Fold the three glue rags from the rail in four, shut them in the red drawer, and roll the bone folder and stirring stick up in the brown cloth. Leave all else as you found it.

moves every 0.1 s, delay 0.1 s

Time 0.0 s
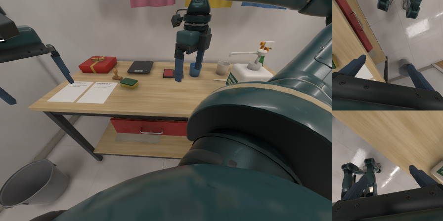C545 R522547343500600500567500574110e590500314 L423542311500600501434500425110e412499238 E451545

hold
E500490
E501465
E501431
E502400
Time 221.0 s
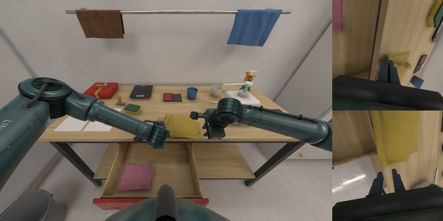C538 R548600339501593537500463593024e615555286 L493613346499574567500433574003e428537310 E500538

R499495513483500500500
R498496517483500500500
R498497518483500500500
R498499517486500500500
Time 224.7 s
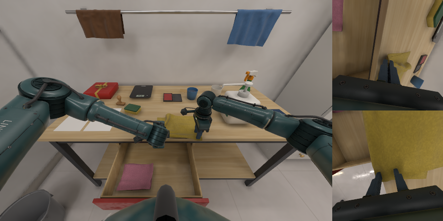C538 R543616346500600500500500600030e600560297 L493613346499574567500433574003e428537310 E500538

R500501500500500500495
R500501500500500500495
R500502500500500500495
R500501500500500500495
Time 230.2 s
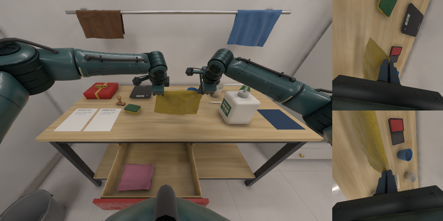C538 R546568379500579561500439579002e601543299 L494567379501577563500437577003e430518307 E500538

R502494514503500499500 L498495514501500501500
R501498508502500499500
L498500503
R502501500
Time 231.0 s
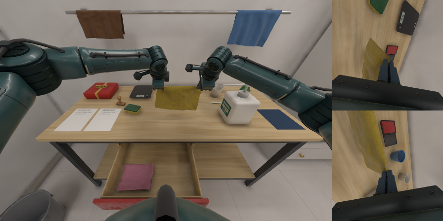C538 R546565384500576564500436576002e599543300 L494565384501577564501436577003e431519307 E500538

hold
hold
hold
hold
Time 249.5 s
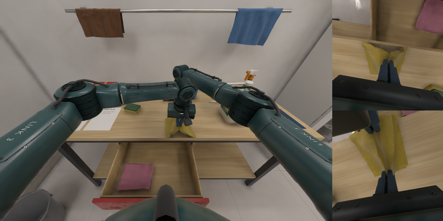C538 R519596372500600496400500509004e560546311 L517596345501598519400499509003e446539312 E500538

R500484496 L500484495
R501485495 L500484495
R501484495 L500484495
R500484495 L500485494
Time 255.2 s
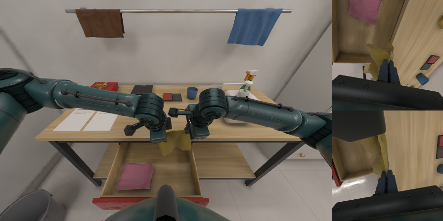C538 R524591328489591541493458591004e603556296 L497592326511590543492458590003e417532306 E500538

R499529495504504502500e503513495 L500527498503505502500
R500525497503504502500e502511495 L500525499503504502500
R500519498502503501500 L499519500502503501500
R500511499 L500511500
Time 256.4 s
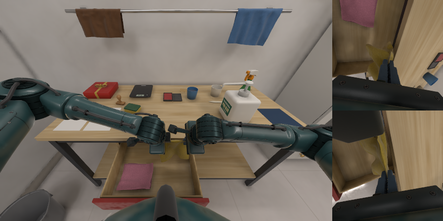C538 R524604326489588546500454589004e604562293 L497604326511588547500453588003e419536307 E500538

R499513502504500501500 L499513503503500501500
R499521504505500500500 L499521504505500501500
R499525506506500500500 L499525506506500500500
R499527507507500500500 L499527507507500500500
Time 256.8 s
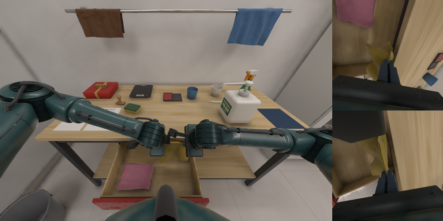C538 R523610327489585551500449586004e604567292 L497610327511585551500449586003e420541308 E500538

R500525508507500500500 L499525508506500500500
R500523509506500500500 L499523509506500500500
R500522510505500500500 L499522510505501500500
R500521511505500501500 L500521511505501500500
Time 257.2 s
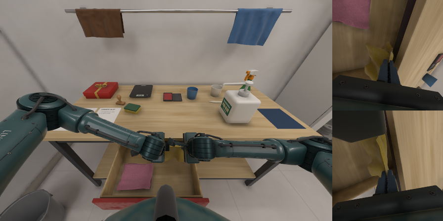C538 R523620331489581558500441581004e603572289 L496620331511581558500441581003e422549308 E500538

R500520511505500501500 L500520511505500500500
R500519510504500500500 L500519509504500500500
R500518507503500500500 L500519507503500500500e506510500
R500517506502500500500 L500518506502500500500
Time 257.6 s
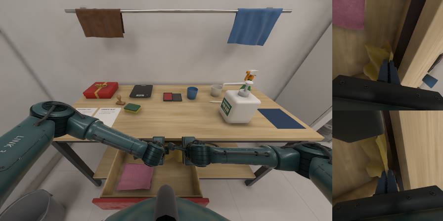C538 R523629335489577563500437577004e602576288 L497629335511577563500437577003e424555308 E500538

R500517504 L500517505
R500516502499500500500 L500516501499500500500
R500516498497500500500e498502501 L500515498497500500500
R500515492495500500500 L500515492495500500500
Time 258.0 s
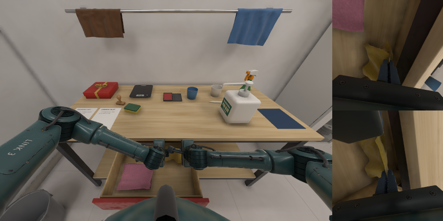C538 R523636337489577563500437577004e601579287 L497636336511577563500436577003e425558308 E500538

R500514487494500500500 L499515487493500500500
R500513484492500500500 L499513485492500500500
R500513484491500500500 L500512485492500500500
R500512485491500500500 L500512484491500500500
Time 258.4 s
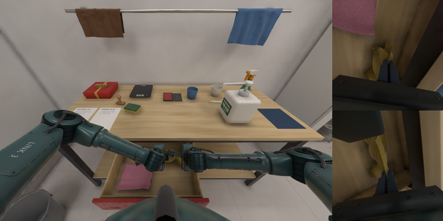C538 R523642331488582555500444583004e601579287 L496641331511583555500444583003e425561307 E500538

R501512484491500500500 L500512483491500500500
R500511483491500500500 L500511484491500500500e501500500
R500511483491500500500 L500511484491500500500
R500511483490500500500 L500511484490500500500
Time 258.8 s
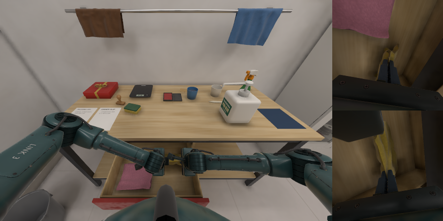C538 R523647324488589544501455589004e601580286 L497647325511589544500455589003e425562307 E500538

R500512483490500500500 L500512483490500500500
R500511484490500500500 L500512483490500500500
R500511484490500500500 L500511483490500500500
R500510484491500500500 L500510483491500500500
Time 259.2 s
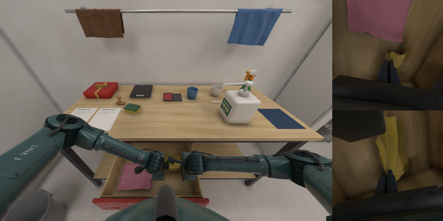C538 R523652318488594531501468595004e600581286 L496652318511594531500469595003e425564306 E500538

R500509484491500500500 L500509484491500500500
R500509484492500500500 L500509484492500500500
R500508484492500500500 L500508485492500500500
R500507485493500500500 L500507485493500500500
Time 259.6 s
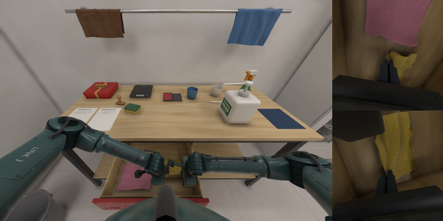C538 R523656311488597520501480598004e600583285 L497655311511597520500480598003e425566305 E500538

R500506486493500500500 L500506486494500500500
R500506487494500500500 L500506487494500500500e502500501
R500504488495499500500 L500505488495500500500e502500501
R500503490496499500500 L500503491496500500500
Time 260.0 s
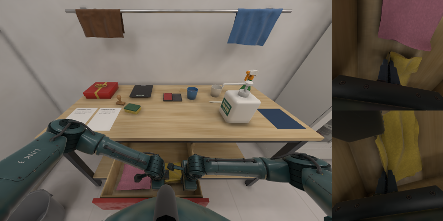C538 R523658305488599511501489599004e600584284 L497658305511599511500489599003e426567305 E500538

R500502493497500500500 L499502492497501500500
hold
L500501498499500501500
R500500500 L500500500
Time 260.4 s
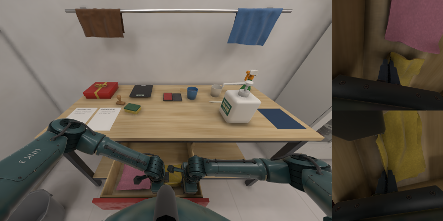C538 R523659303488599507501493600004e600584284 L496658303511599508501492600003e426567305 E500538

hold
R500500500500500500520 L500500500500500500521
L500500500
hold
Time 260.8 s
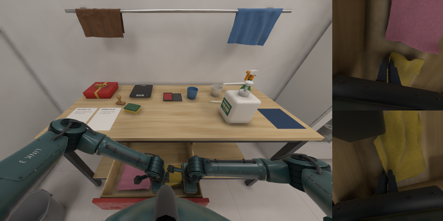C538 R523659303488599507501493600013e600584284 L496658303511599507500493600014e426567305 E500538

hold
R500499500
L500499500
R500498500 L500498500
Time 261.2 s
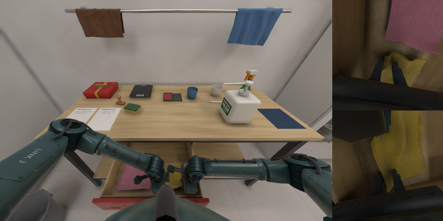C538 R523658303488599507501493600024e600584284 L496658303511599507500493600024e426567305 E500538

R500498500 L500497500
R500497500 L500497500
R500497500 L500497500
R500497499 L500497499
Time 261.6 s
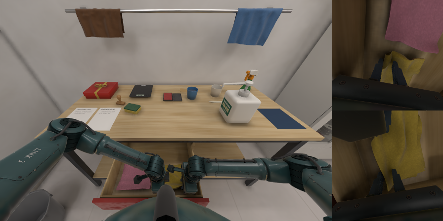C538 R523657303488599507501493600024e600583284 L496657303511599507500493600024e425566305 E500538

R501497496 L500497496
R501497493 L500497494
R500497491 L500497491
R500496490e501497501 L500496490
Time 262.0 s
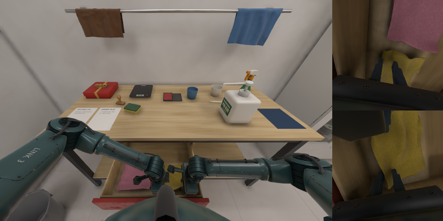C538 R523656301488599507501493600024e601583284 L496656301511599507500493600024e425566305 E500538

R500495491e501497501 L500495491
R500493493 L500493493
R500489497 L500489497
R500484501 L500484501
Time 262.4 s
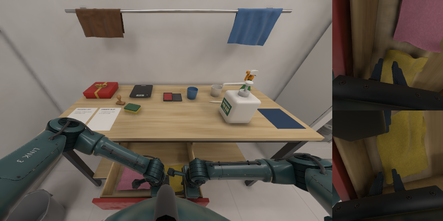C538 R523654297488599507501493600024e602582284 L496654297511599507500493600024e424565306 E500538

R500478504 L500478503
R500473504 L501473504
R500469506 L500469506
R501467507500500499500 L500467507
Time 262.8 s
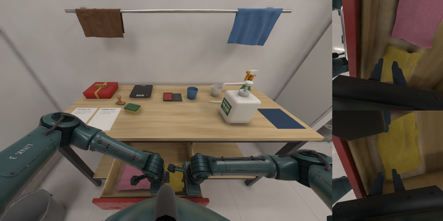C538 R523644299488599507501493600024e603578286 L497644299511599507501493600024e422559307 E500538

R502467508503500498500 L498467508503500501500e495477503
R503467509506500498500 L497467509506499501500e498475503
R507467511508501498500 L494467511508499502500
R511467513509501498500 L490467513509499502500
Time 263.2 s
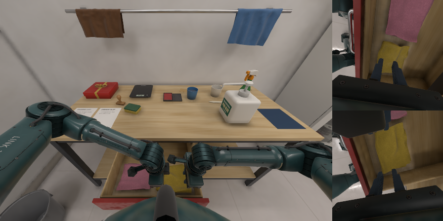C538 R524630302490599513501487599024e604572289 L495630302510599513500487599024e421549308 E500538

R514466514509501497500 L486466514509499502500
R517465515509501497500 L484464515509500502500
R520463516509501497500 L481463516509500503500
R523462518509500497500 L478462517509499503500
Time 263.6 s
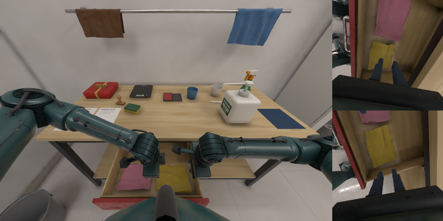C538 R530615308494596526501474597024e609564288 L490615308507596526500474597024e414538306 E500538

R526461519509500497500 L475461519509499502500
R528461520509501497500 L472460520508499502500e472471481
R530460520509501497500e520473484 L470459521509499503500
R530460521509501498500 L471459520509499503500
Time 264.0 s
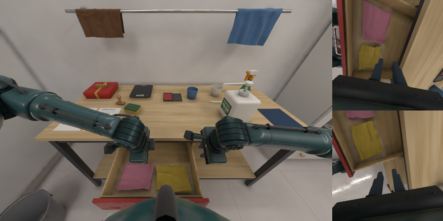C538 R541598316498592538501462592024e617553283 L479598316503592538500462592024e403527298 E500538

R526465518507500498500 L475466517507499502500
R520475513505500498500 L481475513505500502500
R511487507 L489487508
hold
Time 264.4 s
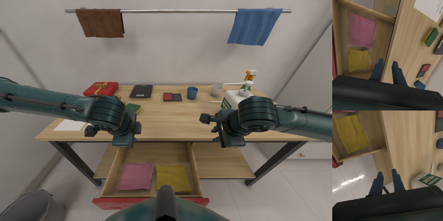C538 R551586322500588547500453588024e623547277 L469585323501588547501453588024e395522291 E500538

L500500500
hold
hold
R500500500 B500499500
B500496500
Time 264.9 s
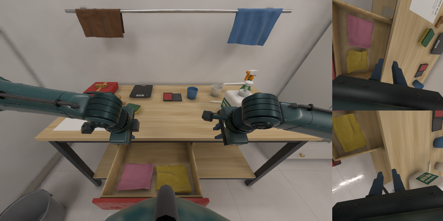C538 R552585322500588547500453588024e623547277 L469585323500588547501453588024e395522291 E500538

B500493500
B500491500
B500488500
B500485500
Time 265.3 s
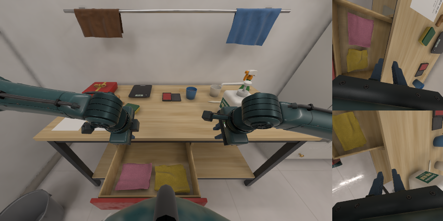C538 R552585322500588547500453588024e624547277 L469585323500588547501453588024e396522291 E500538

B500483500
B500481500
B500478500
B500475500
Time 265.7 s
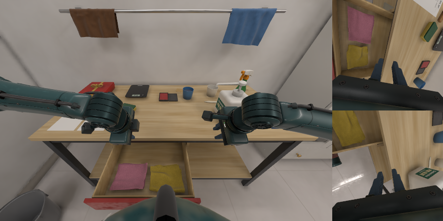C538 R552585322500588547500453588024e624547277 L469585323500588547501453588024e397522291 E500538

B500473500
B500471500
B500470500
B500468500
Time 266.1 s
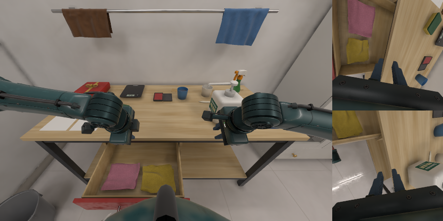C538 R552585322500588547500453588024e624547277 L469585323500588547501453588024e397522291 E500538

B500466500
B500464500
B500463500
B500462500
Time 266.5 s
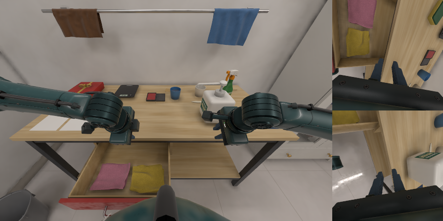C538 R552585322500588547500453588024e625547277 L469585323500588547501453588024e397522291 E500538

B500461500
B500460500
B500459500
B500458500
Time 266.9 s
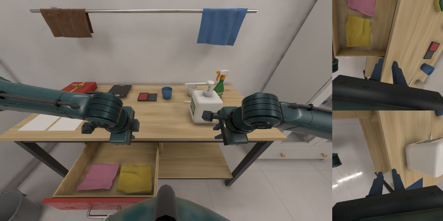C538 R552585322500588547500453588024e625547277 L469585323500588547501453588024e398522291 E500538

B500458500
B500458500
B500459500
B500459500
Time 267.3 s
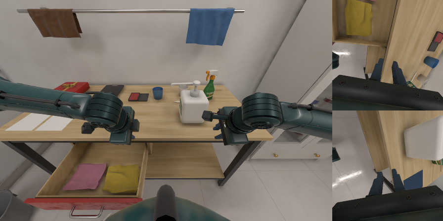C538 R552585322500588547500453588024e625547277 L469585323500588547501453588024e398522291 E500538

B500459499
B500459499
B500460500
B500461501
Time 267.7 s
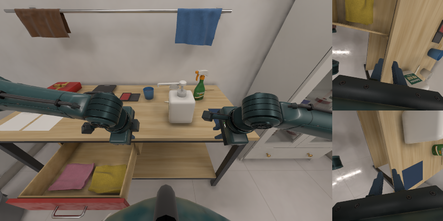C538 R552585322500588547500453588024e625547277 L469585323500588547501453588024e397522291 E500538

B500462500
B500464500
B500466500
B500467500
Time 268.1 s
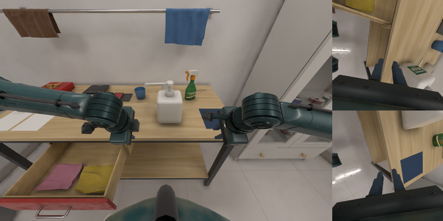C538 R551585322500588547500453588024e624547277 L469585323500588547501453588024e397522291 E500538

B500468500
B500470500
B500472500
B500475500
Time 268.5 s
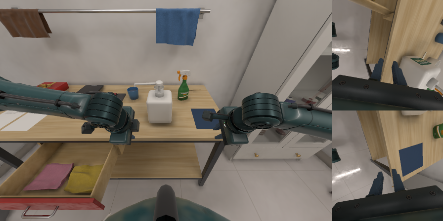C538 R552585322500588547500453588024e624547277 L469585323500588547501453588024e397522291 E500538

B500477500
B500479500
B500481500
B500484500
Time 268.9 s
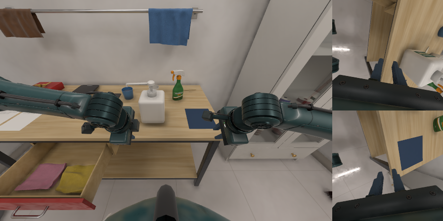C538 R552585322500588547500453588024e624547277 L469585323500588547501453588024e396522291 E500538

B500487500
B500490500
B500492500
B500495500
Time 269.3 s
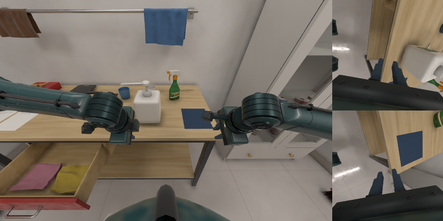C538 R552585322500588547500453588024e623547277 L469585323500588547501453588024e396522291 E500538

hold
hold
hold
R500498500 L500498500
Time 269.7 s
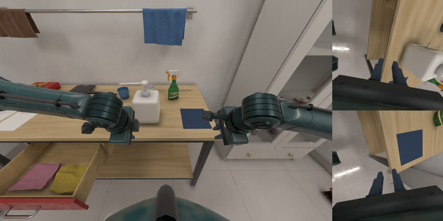C538 R552585322500588547500453588024e623547277 L469585323500588547501453588024e395522291 E500538

R500494500e500494500 L500494500e500494500
R500488500e500487500 L500488500e500487500
R500483500e500482500 L500483500e500482500
R500479500e500480500 L500478500e500480500
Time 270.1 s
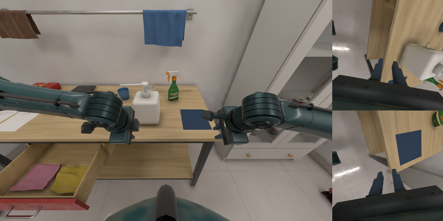C538 R552585322500588547500453588024e623546277 L469585323500588547501453588024e395521291 E500538

R500474500e500477500 L500474500e500476499
R500474500e500477500 L500475500e500477499
R500477500e500479500 L500477500e500479500
R500477500e500478500 L500477500e500478500
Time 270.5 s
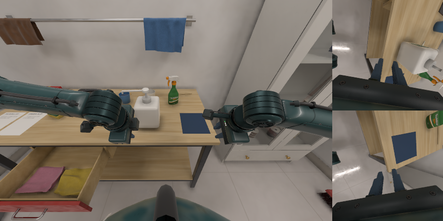C538 R552583322500588547500453588024e623545277 L469583323500588547501453588024e395520291 E500538

R500477500e500477500 L500477500e500477500
R500477500e500477500 L500478500e500477500
R500478500e500478500 L500478500e500478500
R500479500e500478500 L500479500e500478500
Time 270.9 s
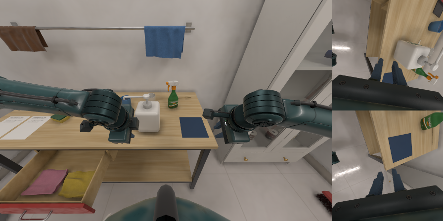C538 R552583322500588547500453588024e623545277 L469583323500588547501453588024e395520291 E500538

R500479500e500479500 L500479500e500479500
R500480500e500479500 L500480500e500479500
R500481500e500480500 L500480500e500480501
R500479500e500478500 L500478500e500478500
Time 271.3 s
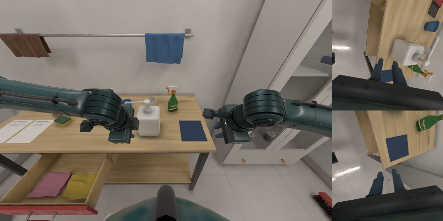C538 R552583322500588547500453588024e623545277 L469583323500588547501453588024e395520291 E500538

R500477500e500478500 L500478500e500478500
R500478500e500479500 L500479500e500479500
R500479500e500479500 L500479500e500479500
R500479500e500479500 L500479500e500479500
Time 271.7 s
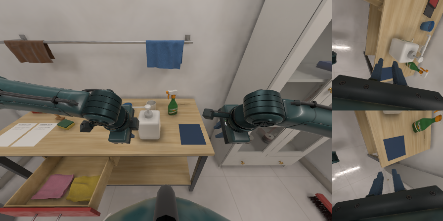C538 R552583322500588547500453588024e623545277 L469583323500588547501453588024e395520291 E500538

R500479500e500479500 L500479500e500479500
R500480500e500479500 L500479500e500479500
R500481500e500480500 L500481500e500480501
R500484500e500480499 L500484500e501481502
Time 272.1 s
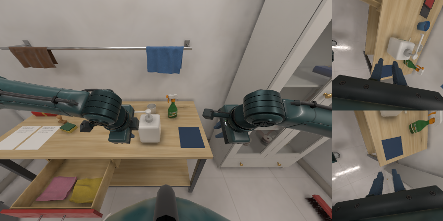C538 R552584322500588547500453588024e623546277 L469583323500588547501453588024e395520291 E500538

R500489500e500485499 L500489500e500486501
R500495500
R500499500
hold
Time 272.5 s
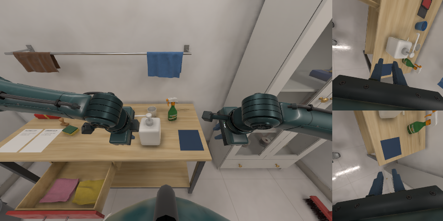C538 R552585322500588547500453588024e623547277 L469585323500588547501453588024e395522291 E500538

hold
hold
B506500500
B519501500
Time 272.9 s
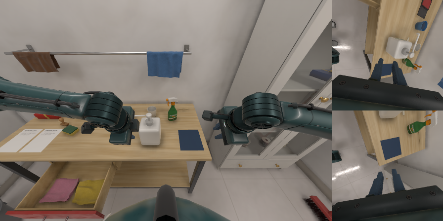C538 R552585322500588547500453588024e623547277 L469585323500588547501453588024e395522292 E500538

B536503500
B549504501
B556505501
B557505501
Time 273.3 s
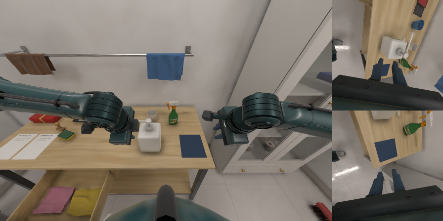C538 R552585322500588547500453588024e623547276 L469585323500588547501453588024e395522291 E500538

B553505500
B544504500
B530503500
B513501500
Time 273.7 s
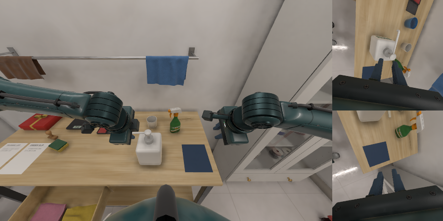C539 R552585322500589546500454589024e623547276 L469585322500589546501454589024e395522290 E500538

hold
hold
hold
hold
